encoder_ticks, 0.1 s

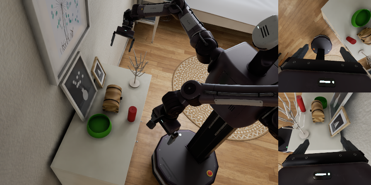R joints 60 106 -107 56 -20 76 -152, 251 -703 188, 57 47 -67, 72 -68 14, 110. L joints 151 -5 -134 98 -29 53 -161, 442 -42 363, 0 0 -100, 0 -100 0, 110. Torso joints 767. Camera 824 204 1190, -39 -44 -81, -84 53 12
2736,3250,825,2687,1821,2910,320,110,3761,1988,519,3165,1714,2654,214,110,767

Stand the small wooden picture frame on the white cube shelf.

2671,3237,936,2743,1826,2794,320,110,3762,1988,519,3166,1713,2654,215,110,767
